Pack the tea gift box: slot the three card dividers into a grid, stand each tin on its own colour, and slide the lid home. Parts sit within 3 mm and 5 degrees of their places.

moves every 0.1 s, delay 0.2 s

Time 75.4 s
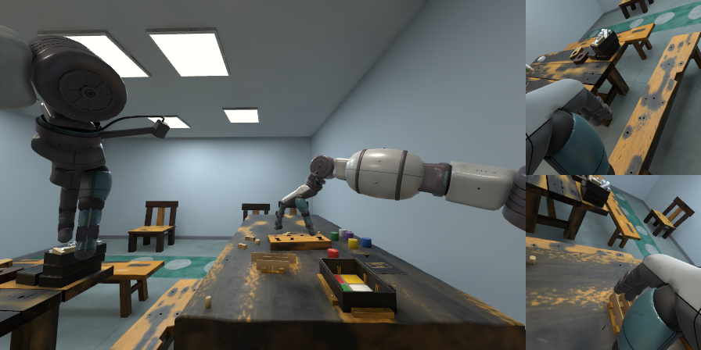C495 R530540419500600500424500565119t521486652i530630654m506630655e631509327 L423524329500600500575500434119t521514652i530370654m506370654e382501218 E450496

hold
E506510
E520535
E537567
E551592
E554598
E545581
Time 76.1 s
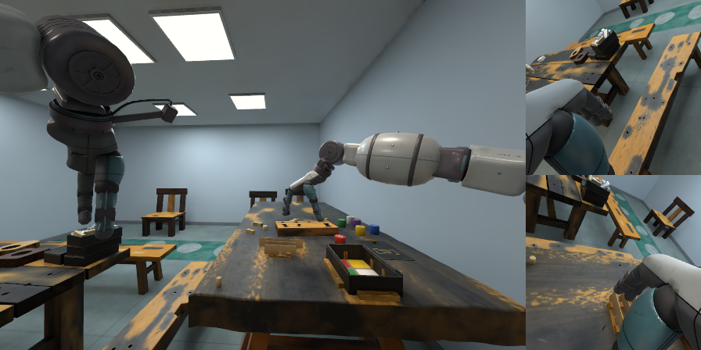C501 R541537415500600500428500570119t521486652i530630654m506630655e637506318 L429522332500600500571500430119t521514652i530370654m506370654e381499224 E454502

hold
hold
hold
hold
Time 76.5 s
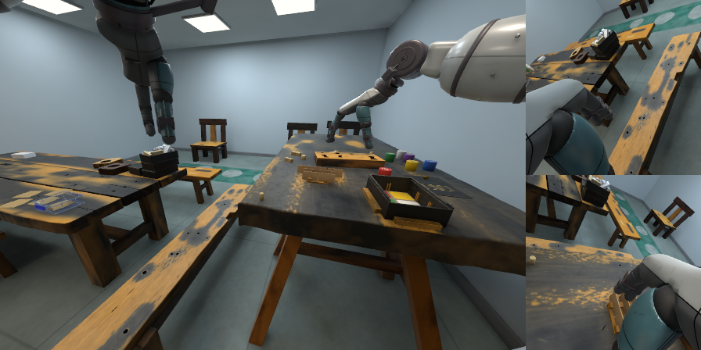C522 R576529402500600500443500582119t521486652i530630654m506630655e651498288 L451514342500600500556500417119t521514652i530370654m506370654e383491245 E465522

hold
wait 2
B501499498
B506494488
B514487472
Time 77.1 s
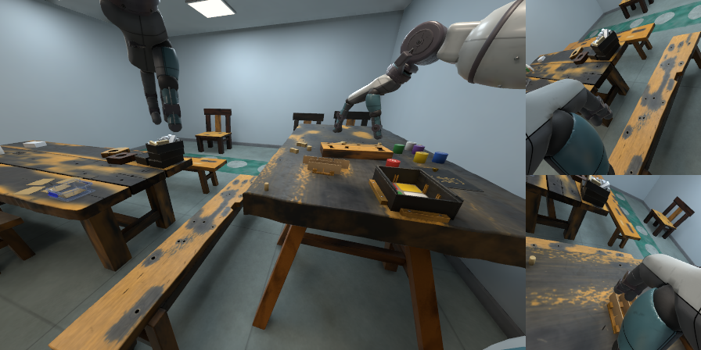C523 R579529401500600500444500583119t521486652i530630654m506630655e652498286 L452513342500600500555500416119t521514652i530370654m506370654e383490246 E466524

B522479455
B528473442
B532468433
B535465428
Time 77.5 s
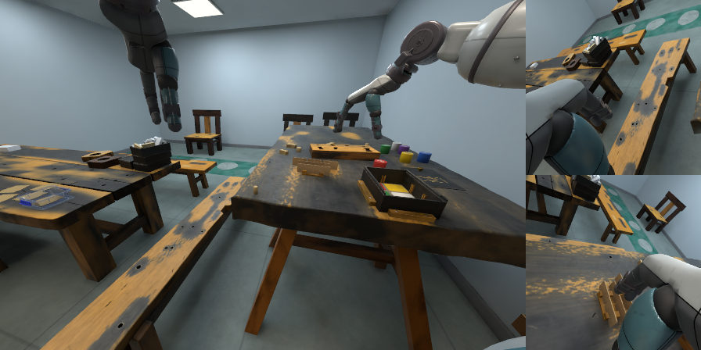C523 R579528401501600501444499583119t521486652i530630654m506630655e653498287 L452513342500600501555500416119t521514652i530370654m506370654e384491248 E466524

B535465427
B532467431
B528472440
B523478452
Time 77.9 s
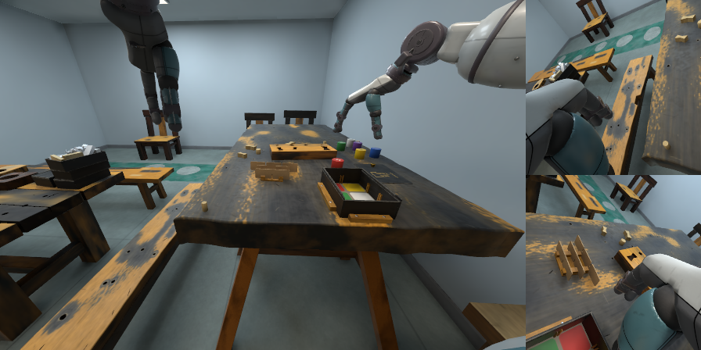C523 R579529401500600500444500583119t521486652i530630654m506630655e652498285 L452513342500600500555500416119t521514652i530370654m506370654e383490246 E466524

B516485467
B507493484
hold
hold
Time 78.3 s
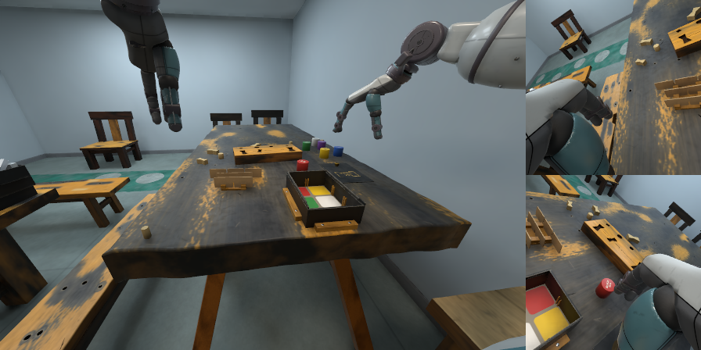C524 R579529401499600500444500583119t521486652i530630654m506630655e652498285 L452513342499600499555500417119t521514652i530370654m506370654e383490246 E466524

hold
hold
hold
hold
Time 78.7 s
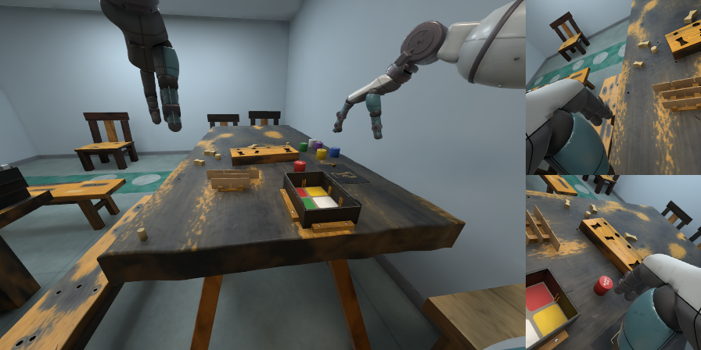C523 R579528401500600501444499583119t521486652i530630654m506630655e653498286 L452513342500600500555500417119t521514652i530370654m506370654e383490247 E466524

hold
hold
hold
hold
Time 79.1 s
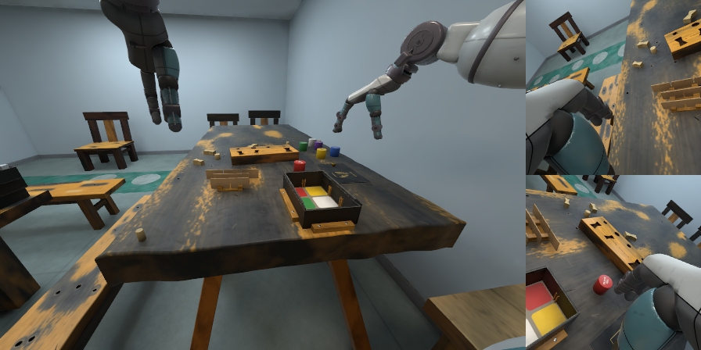C523 R579529401500600500444500583119t521486652i530630654m506630655e652498285 L452513342500600500555500416119t521514652i530370654m506370654e383490246 E466524

R492503503t500502501i500498501m500497500 L493500496
R482506505t500506501i500494501m500494500 L485500490
R469509507500501500500t500509501i500491501m500491500 L472500482
R459510509500503500500t500510501i500491500m500490500 L463500475e475508470
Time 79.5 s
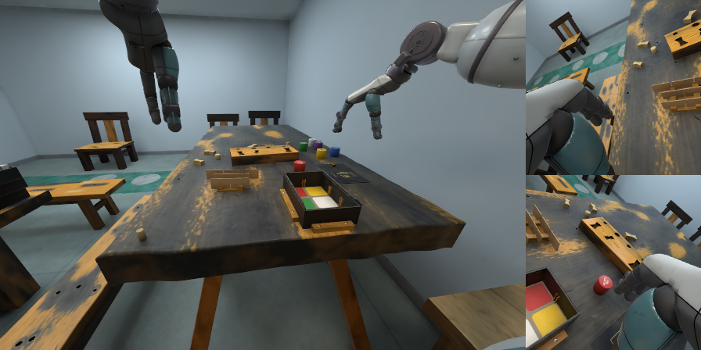C523 R578529401500600500444500583119t521487652i530629654m506630654e652498286 L451513342500600500555500416119t521514652i530370654m506370654e382490246 E466524

R451513511501504500500t500510500i500491500m500489500e476477519 L456500471e471510462
R447514511501506500500t500510500i500490500m500489500 L454500468e471512459
R446515512501508500500t500510500i500490500m500489500 L453501467e472514457
R446515513501509501500t500510500i500490500m500490500 L453500468e474515457
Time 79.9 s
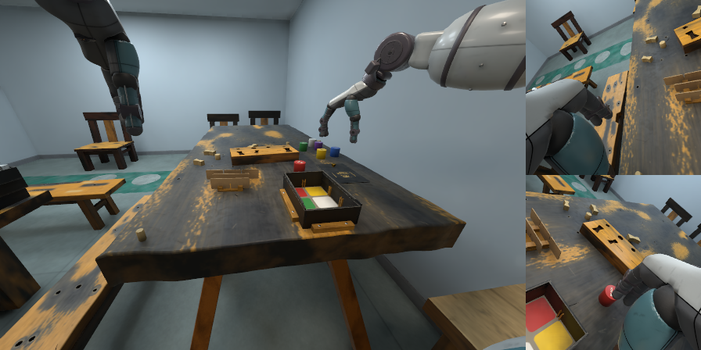C523 R563534405500600500447500585097t522499654i530616655m506617654e645492293 L438513333500600500555500417119t521514652i530370654m506370654e372494234 E466524

R446515513502510501500t500511500i500490500m500490500 L453500469e476516457
R446515513502511501500t500510500i500489500m500490500 L453500468e479516456
R446514513502511501500t500510500i500489500m500489500 L453500468e481517455
R446515513502511501500t500509500i500489500m500489500e452483525 L453500467e484517456
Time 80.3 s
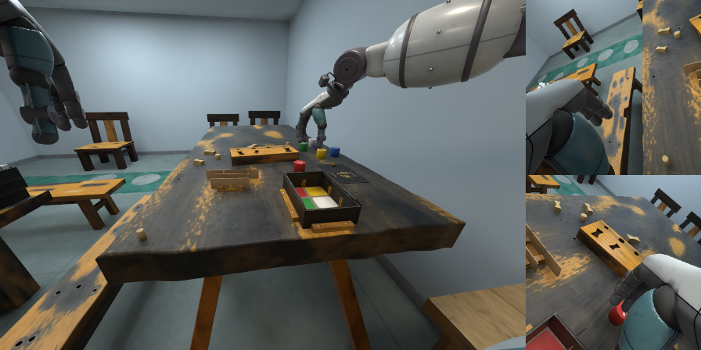C523 R540540411500600501458500591071t522512653i530603655m506603654e628477302 L418513319500600500555500416119t521514652i530370654m506370654e361500216 E466524

R446514513502510501500t500509500i500489500m500489500e461500533 L453500468e486517456
R447516514501511501500t500509500i500489500m500489500e465510537 L455500469e488517457
R447516514501511501500t500510500i500494500m500495500e464514538 L458500472e491516461
R446515514502510501500t500509500i500494500m500495500e463517538 L461500474e494515466
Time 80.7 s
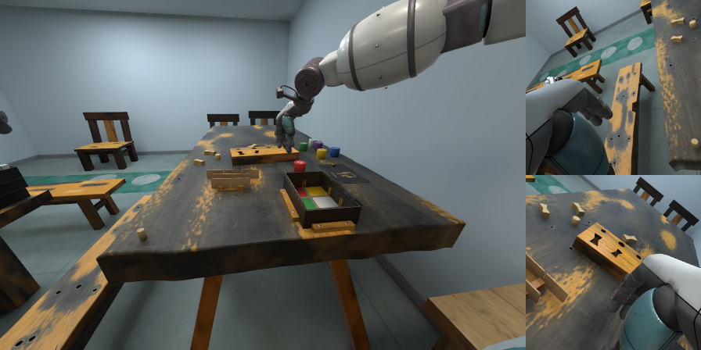C523 R518546416500600502473498596045t522524653i530589655m506589655e608470313 L399513306500600500555500417119t521514652i530370654m506370654e354508197 E466524

R446515513502509500500t500502499i500495499e462520537 L469500479e496511474
R447515513502509500500t501512497i500489497m500493498e461524536 L479500485
R447516514501507501500t500502500i501500500m500498500e461528535 L490500493
R449519514501505501500t500503500i500499500m500499500e462532534
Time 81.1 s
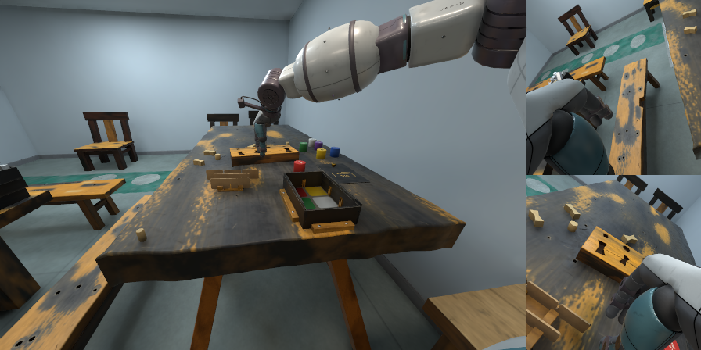C523 R495552422500600503487497599026t522534653i530580655m506581655e592476328 L383513295500600500555500416119t521514652i530370654m506370654e351514183 E466524

R455523512t500509498i500495499m500497499e467534530
R464527509501501500500t499498500i500503500m500501500e474533525 L500500501
R478526505t499496501i500505501e485529519
R489521502e494519511
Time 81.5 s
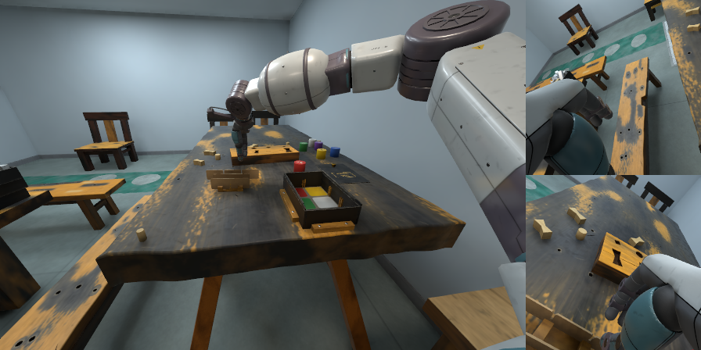C523 R474560427500600504495496600015t522541652i530575654m506578654e576489342 L380513293500600500555500417119t521514652i530370654m506370654e350515180 E466524

R498512500500500501500
R500504500
hold
hold
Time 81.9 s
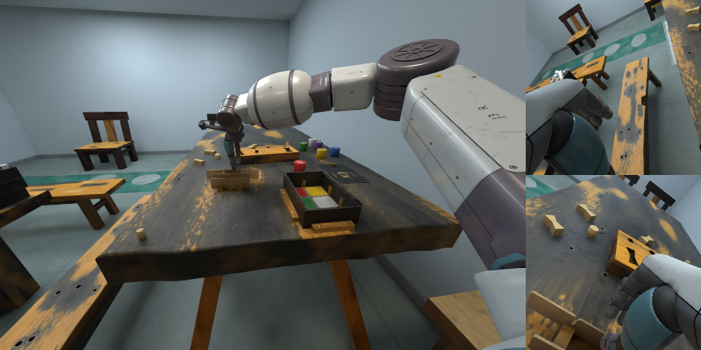C523 R468569428500600504496496600022t521537653i530579654m506579654e572497347 L380513293500600500555500417119t521514652i530370654m506370654e350515180 E466524

hold
R499502499
R497503499
R496504499
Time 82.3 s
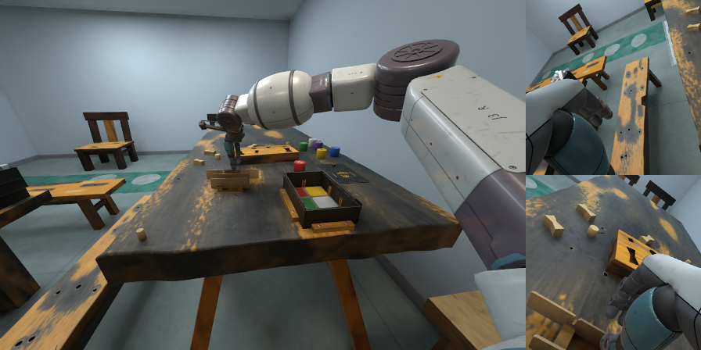C523 R468569429500600504496496600022t521537653i530579654m506579654e572497347 L380513293500600500555500417119t521514652i530370654m506370654e350515180 E466524

R496504499
R496505499
R497505499
R498506500
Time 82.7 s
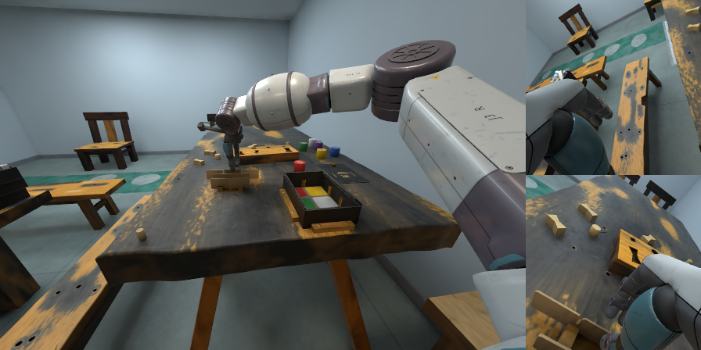C523 R466570428500600504496496600022t521537653i530579654m506579654e571497348 L380513293500600500555500417119t521514652i530370654m506370654e350515180 E466524

R499506500
R500506500
R500506500
R500506500
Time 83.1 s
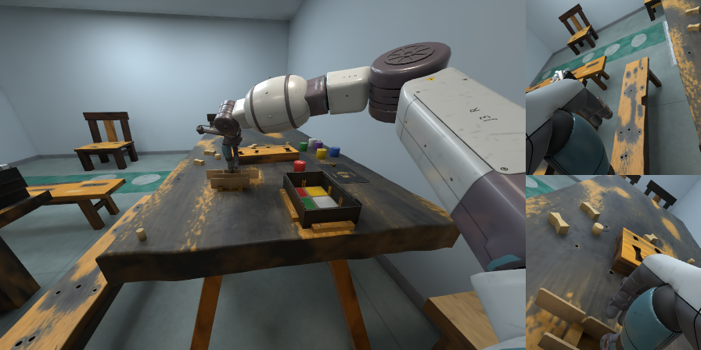C523 R465573428500600504496496600022t521537653i530579654m506579654e569498348 L380513293500600500555500417119t521514652i530370654m506370654e350515180 E466524

R500506500
R500505500
hold
hold
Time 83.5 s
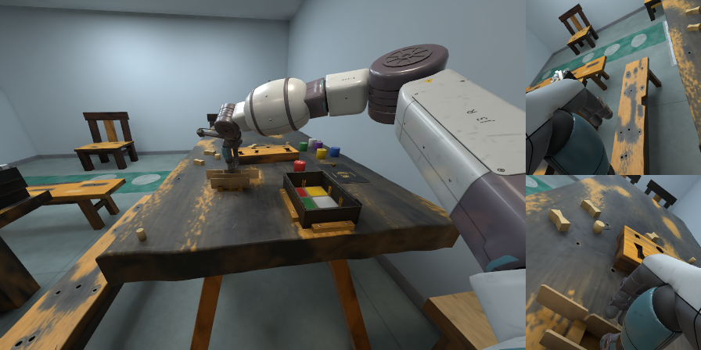C523 R465575428500600504496496600022t521537653i530579654m506579654e569499349 L380513293500600500555500417119t521514652i530370654m506370654e350515180 E466524

hold
Rt500502500i500498500m500499500
Rt500505500i500496500m500496500
Ri500495500
Rt500504500i500495500m500496500
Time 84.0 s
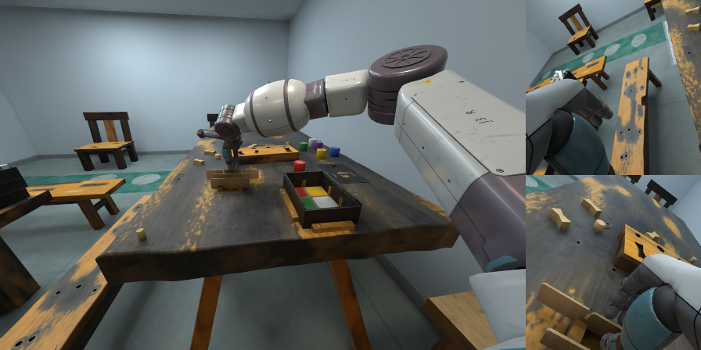C523 R465576428500600504496496600022t521537653i530579654m506579654e569499349 L380513293500600500555500417119t521514652i530370654m506370654e350515180 E466524

Rt500504500i500495500m500496500
Ri500495500m500496500
Rt500504500i500495500m500496500
Rt500504500i500495500m500496500
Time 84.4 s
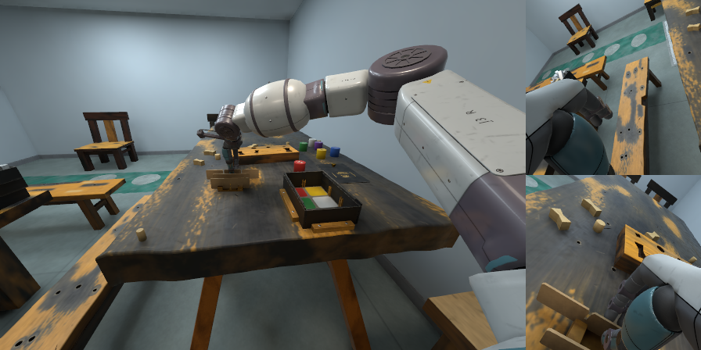C523 R465576428500600504496496600009t521544653i530572655m506573654e569499349 L380513293500600500555500417119t521514652i530370654m506370654e350515180 E466524

Rt500504500i500495500m500496500
Rt500502500i500499500m500495500
Rt500499500m500495500
Rt501506498i500494498m500500499
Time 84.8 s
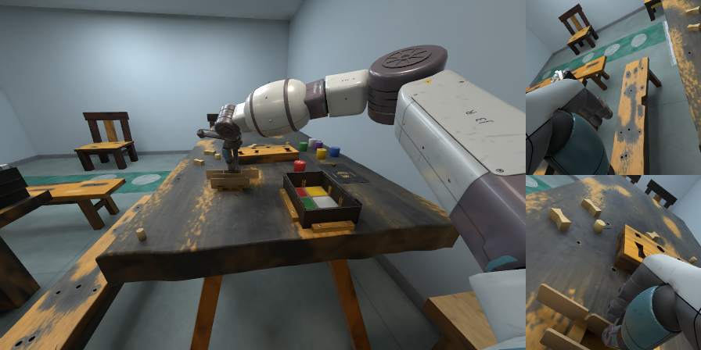C523 R465576428500600504496496600001t521547653i530567655m506568654e569499349 L380513293500600500555500417119t521514652i530370654m506370654e350515180 E466524

Rt502516495i499489496m500498498
Rt503524491i499484494m500495497
R500499500i499484493m500494497
R500494499i499483493m501493497
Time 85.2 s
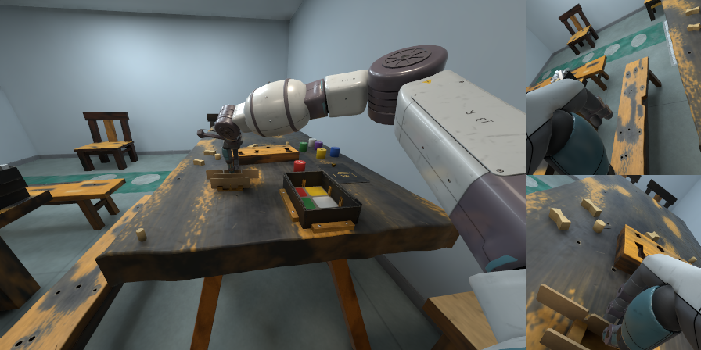C523 R465576428500600504496496600000t521548653i530566655m506568654e569499349 L380513293500600500555500417119t521514652i530370654m506370654e350515180 E466524

R500488499
R500482500t503522491
R501475500
R503466498500499500500
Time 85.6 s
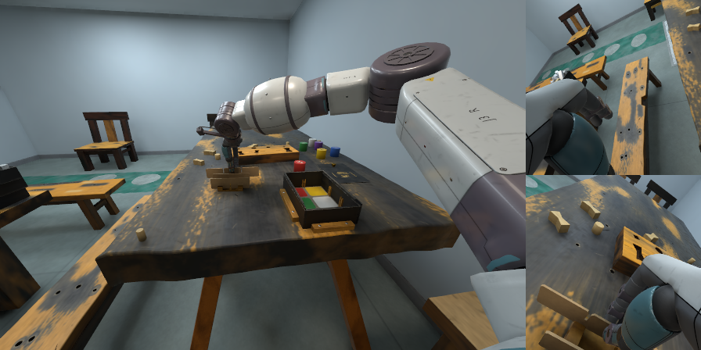C523 R465573428500600504496496600000t521549653i528566655m506567654e570498348 L380513293500600500555500417119t521514652i530370654m506370654e350515180 E466524

R508462494500497500500
R519470488500491500500
R529483483500485500500
R534494482500482500500
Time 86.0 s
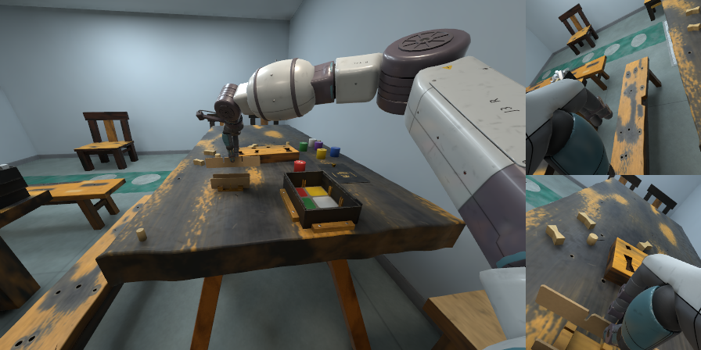C523 R468559426500600504492496600000t521549653i528566655m506567654e572494346 L380513293500600500555500417119t521514652i530370654m506370654e351515180 E466524

R532499483499481500500
R529501483499480500500e549522492
R528501483499480500500
R529501483499481500500
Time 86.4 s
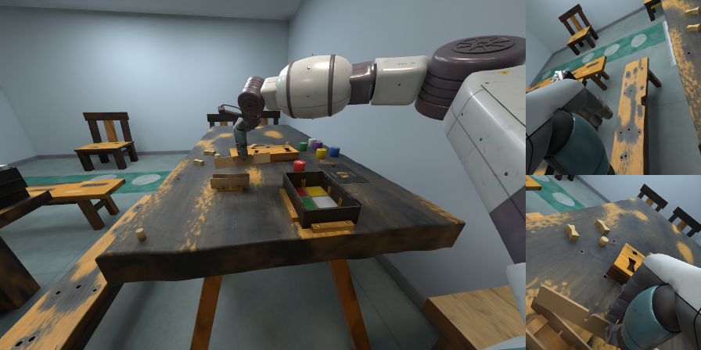C523 R480556419499600505467495594000t521549653i528566655m506567654e592496341 L380513293500600500555500416119t521514652i530370654m506370654e350515180 E466524

R529500483499481501500
R530500483499480501500
R530501483499480500500
R529501483499481500500
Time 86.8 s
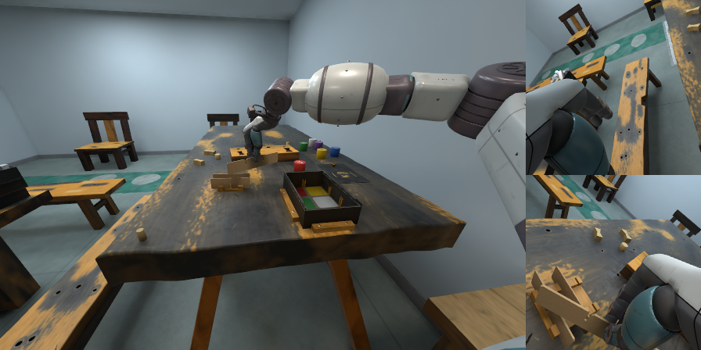C523 R492556412498600504442495582000t521549653i528566655m506567654e610506337 L380513293500600500555500417119t521514652i530370654m506370654e350515180 E466524

R529501483499481500500
R529502483499480500500
R530501483499480500500
R530501484499481500500
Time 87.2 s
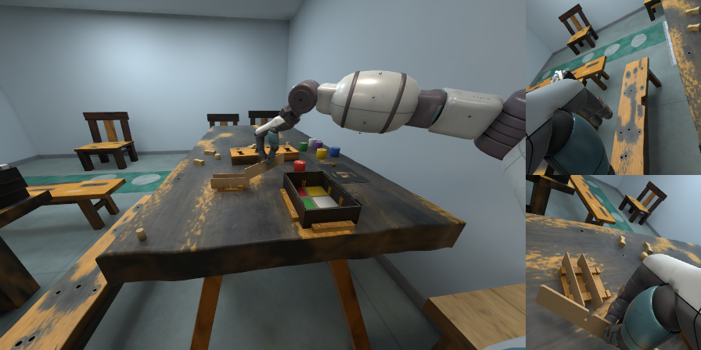C523 R504556404497600504422495562000t521549653i528566655m506567654e624516332 L380513293500600500555500417119t521514652i530370654m506370654e350515180 E466524

R529501483499481500500
R529501483499480499500
R529501483499480499500
R529501484499480499500
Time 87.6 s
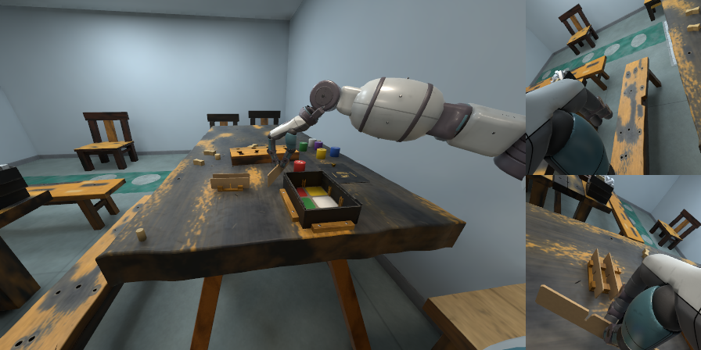C523 R516557397496600503408495538000t521549653i528566655m506567654e634526326 L380513293500600500555500417119t521514652i530370654m506370654e350515180 E466524

R529501484499481499500
R529500483499481500500
R530500483498481500500
R531500482498483499500
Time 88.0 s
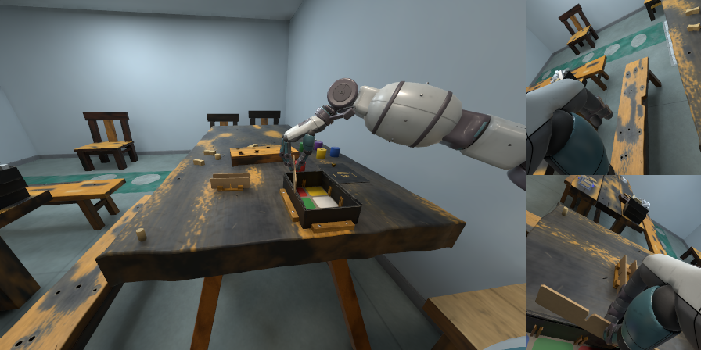C523 R528557390495600502401495511000t521549653i528566655m506567654e640533322 L380513293500600500555500417119t521514652i530370654m506370654e350515180 E466524

R530501482499486499500t502522492
R526501485499492499500
R520501489499496499500
R510501494
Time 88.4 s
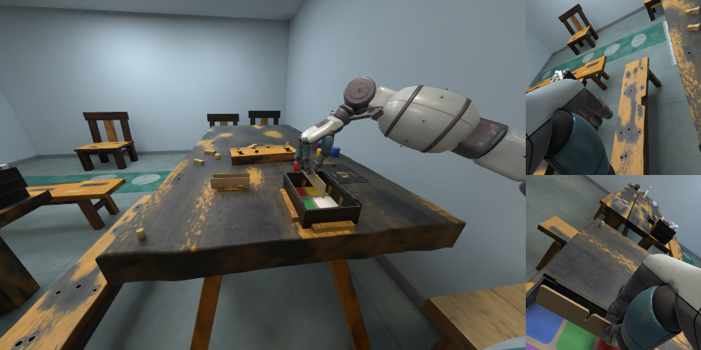C523 R540557383495600501401495489000t521549653i528566655m506567654e645540318 L380513293500600500555500417119t521514652i530370654m506370654e350515180 E466524

R503501498
hold
hold
R500502500499501500500
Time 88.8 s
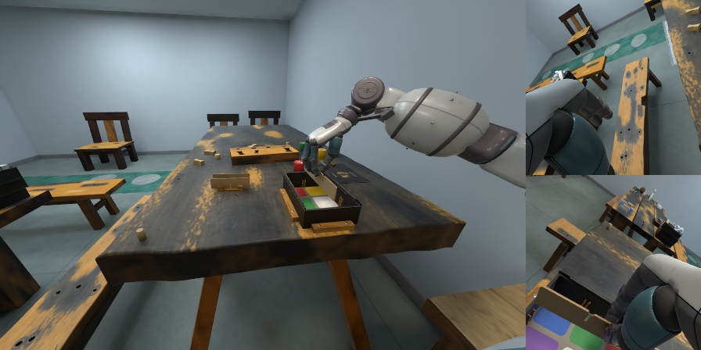C523 R544557381495600500401495487000t521549653i528566655m506567654e647543315 L380513293500600500555500417119t521514652i530370654m506370654e350515180 E466524

R501504500498502501500
R501506500
R500508500
R500512500
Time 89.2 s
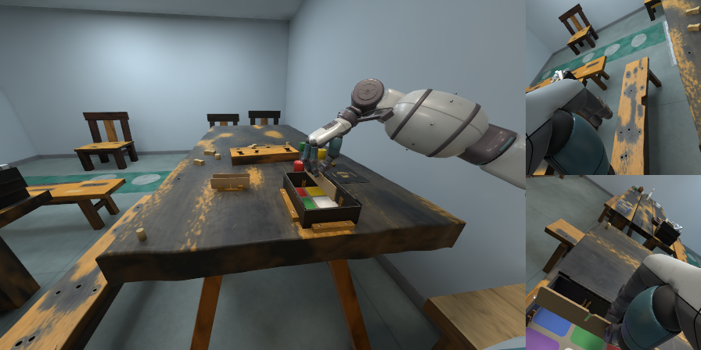C523 R544558380495600499401495489000t521549653i528566655m506567654e647544315 L380513293500600500555500417119t521514652i530370654m506370654e350515180 E466524

R500515500
R500517500
R500518500
R501518500
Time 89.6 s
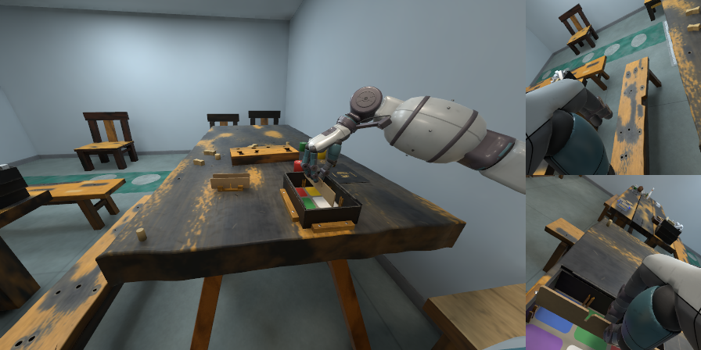C523 R544563380495600498401495489000t521549653i528566655m506567654e648546314 L380513293500600500555500417119t521514652i530370654m506370654e350515180 E466524

R500518500
R500517500
R500515499
R500512500
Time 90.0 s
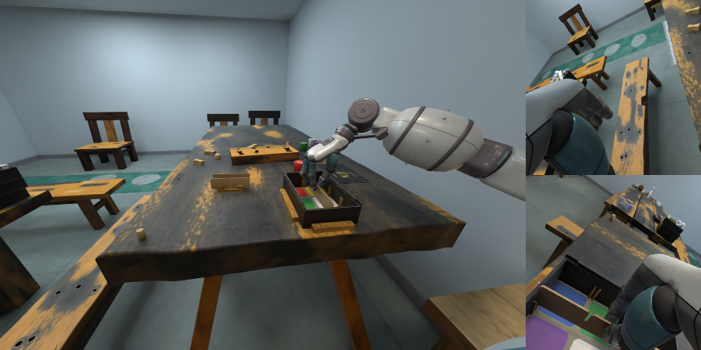C523 R544571380495600498401495489000t521549653i528566655m506567654e649548313 L380513293500600500555500417119t521514652i530370654m506370654e350515180 E466524

R500509500
R500508500
R500507500
R500505500
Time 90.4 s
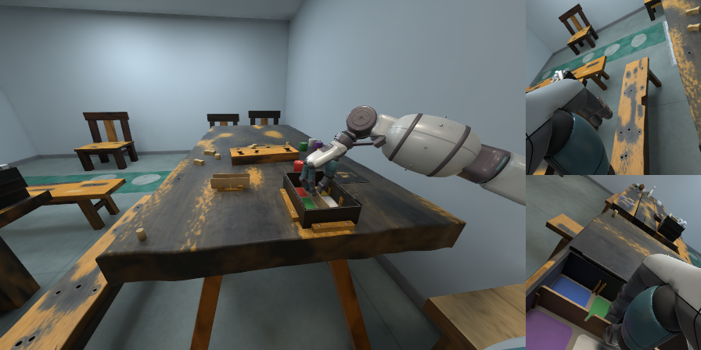C523 R544575380495600499401495489000t521549653i528566655m506567654e650550312 L380513293500600500555500417119t521514652i530370654m506370654e350515180 E466524

hold
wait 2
R500500500t501511496i501492497m500497498
R500499500t499500500i500499500m500499500
R500498500t500499500i500501500m500501500
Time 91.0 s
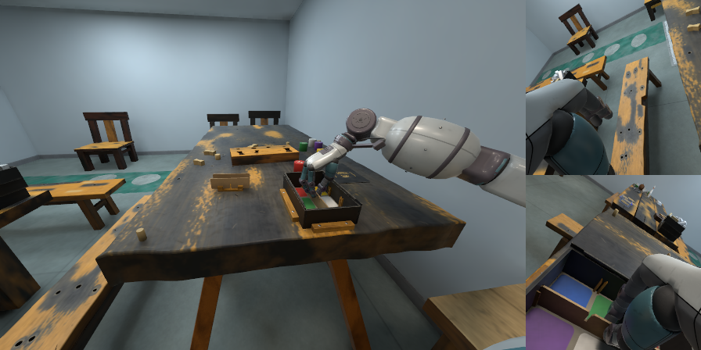C523 R544576380495600499401494489000t521549653i528566655m506567654e650551312 L380513293500600500555500417119t521514652i530370654m506370654e350515180 E466524

R500496500
R500489500t500500499i500501500m500501500
R499480500m500501500
R497469501500501500500t500496500i499505500m500505500
R494462503500503500500t501491500i500511499m500508500
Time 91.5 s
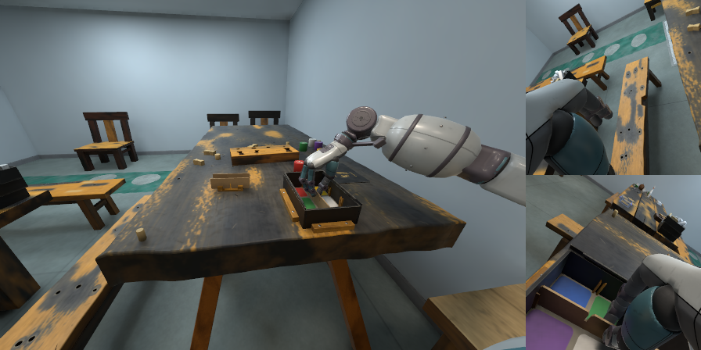C523 R544575380495600498401495489002t520546653i528568655m506569654e650550312 L380513293500600500555500417119t521514652i530370654m506370654e350515180 E466524

R485469508500509500500t501490500i501512499m500509500
R476481512500515500500t501494500i501507500
R472492514500519500500i501502500
R473497514500520500500
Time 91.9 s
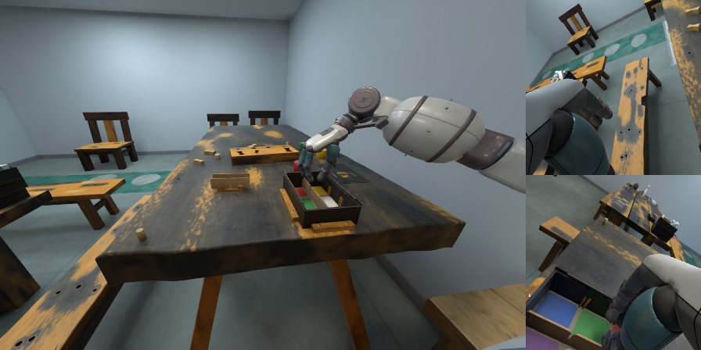C523 R541561382494600499400494495018t521539653i528577654m506577654e647544315 L380513293500600500555500417119t521514652i530370654m506370654e350515180 E466524

R473499514501520500500e493491508
R473500514501520500500e491490509
R473501514501520500500e491490509
R473500514501520500500e489487510
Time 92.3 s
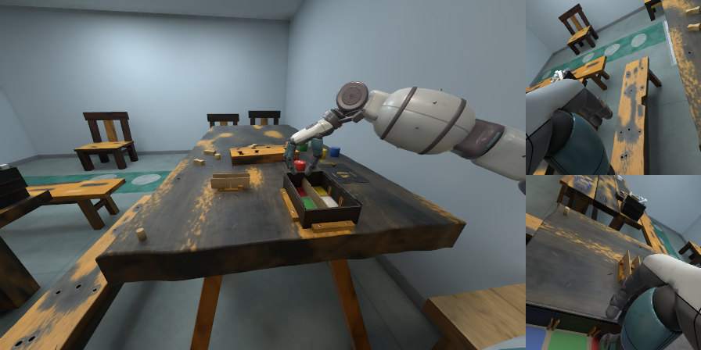C523 R530559388495600500403495522023t521536653i529579654m506579654e644538319 L380513293500600500555500417119t521514652i530370654m506370654e350515180 E466524

R473501513501520500500e488484510
R473501513501520501500
R473501513501520500500
R473501514501520500500
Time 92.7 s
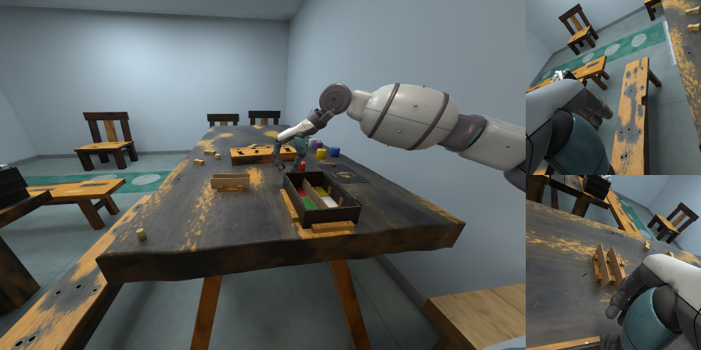C523 R519559394496600501413496549023t521536653i529579654m506579654e639532323 L380513293500600500555500417119t521514652i530370654m506370654e350515180 E466524

R473501514501520500500
R473501514501520500500
R473501513501520500500
R473501513501520500500
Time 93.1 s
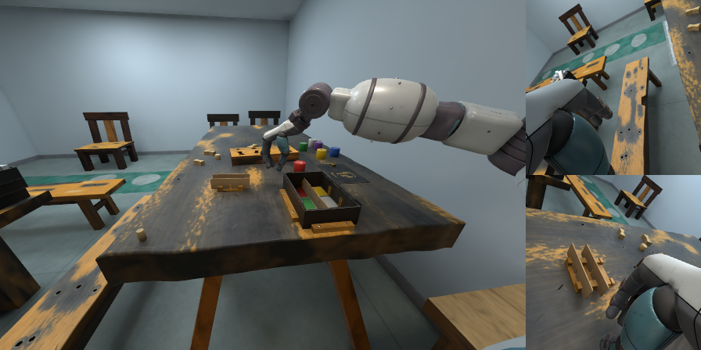C523 R508559399496600502430496571023t521536653i529579654m506579654e631523329 L380513293500600500555500417119t521514652i530370654m506370654e350515180 E466524

R473501514501520500500
R473501514501520500500
R473501514501520499500e461478515
R473501514501520499500e458478514
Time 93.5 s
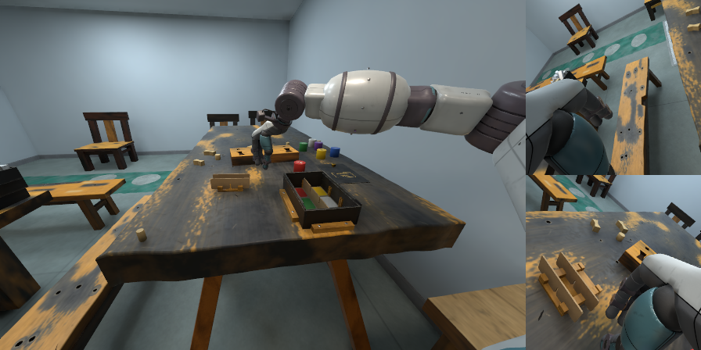C523 R497559405497600503453496588023t521536653i529579654m506579654e618512335 L380513293500600500555500417119t521514652i530370654m506370654e350515180 E466524

R473502514500520500500e456479513
R473504514500519500500e455481512
R472512514501516499500
R473519514501511499500
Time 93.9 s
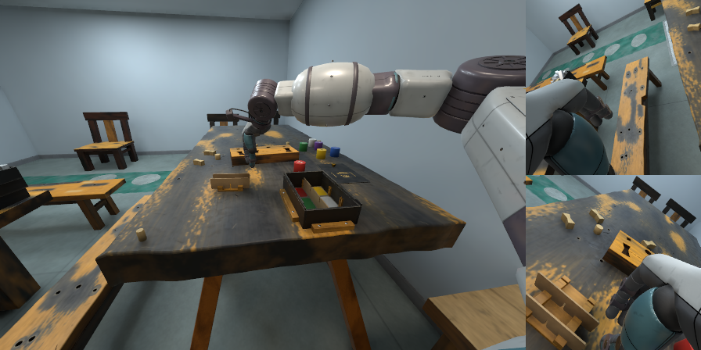C523 R486559411498600504480496598023t521536653i529579654m506579654e601502340 L380513293500600500555500417119t521514652i530370654m506370654e350515180 E466524

R481523510501506500500
R491521505
R498513501
hold
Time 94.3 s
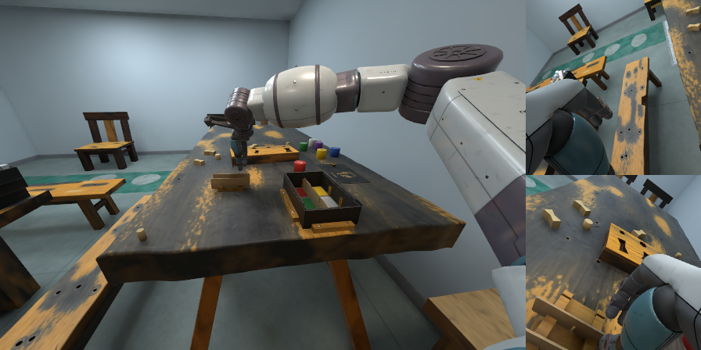C523 R476565416500600504497496600023t521536653i529579654m506579654e586499345 L380513293500600500555500417119t521514652i530370654m506370654e351515180 E466524

R500499500500500500500
R500500500
hold
R499502500
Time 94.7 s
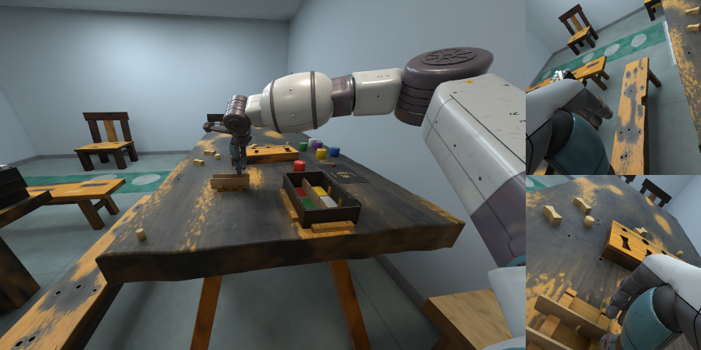C523 R475569416500600504498496600023t521536653i529579654m506579654e584500346 L380513293500600500555500417119t521514652i530370654m506370654e350515180 E466524

R497503500
R496505501
R496505501
R497505501500499500500
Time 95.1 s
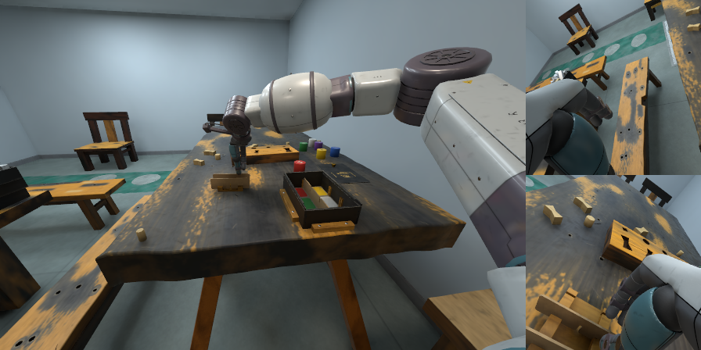C523 R475569416500600504498496600023t521536653i529579654m506579654e583500346 L380513293500600500555500417119t521514652i530370654m506370654e350515180 E466524

R498505501
R500506501500499500500
R500506500
R500506500
